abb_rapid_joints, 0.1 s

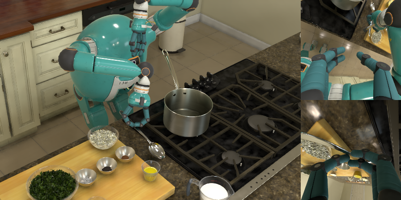R joints 134 76 -100 102 -92 92 170, 554 -324 1007, 21 -37 -90, 51 83 -22, 0, tips 0 -11 132, 12 8 130, -12 0 127. L joints 155 32 -70 86 -63 86 28, 357 -158 1209, 23 -30 -93, 34 -86 37, 28, tips 0 23 146, 12 -22 147, -12 -22 147. Torso joints 405. Camera 1562 -1239 2108, -58 57 -58, 67 74 6
T_ROB_R: MoveAbsJ [133.6,76.2,-99.9,102.0,-91.7,92.3,169.6], vmax, fine, tool0;
T_ROB_R: g_MoveTo 0.0;
T_ROB_R: Set_thumb [0.0,-10.8,131.7];
T_ROB_R: Set_index [11.5,8.2,129.9];
T_ROB_R: Set_middle [-11.5,0.1,127.3];
T_ROB_L: MoveAbsJ [154.9,32.5,-69.8,85.6,-63.0,85.8,27.6], vmax, fine, tool0;
T_ROB_L: g_MoveTo 27.6;
T_ROB_L: Set_thumb [0.0,22.9,145.7];
T_ROB_L: Set_index [11.5,-21.8,146.5];
T_ROB_L: Set_middle [-11.5,-21.8,146.5];
Set_torso [404.5];

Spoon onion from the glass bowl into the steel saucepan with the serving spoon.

T_ROB_R: MoveAbsJ [131.7,77.2,-100.2,105.5,-92.7,90.9,172.1], vmax, fine, tool0;
T_ROB_R: Set_thumb [0.0,0.2,122.7];
T_ROB_R: Set_index [11.5,-0.8,126.1];
T_ROB_R: Set_middle [-11.5,-1.0,126.7];
T_ROB_L: Set_index [11.5,-22.3,146.9];
T_ROB_L: Set_middle [-11.5,-22.3,146.9];
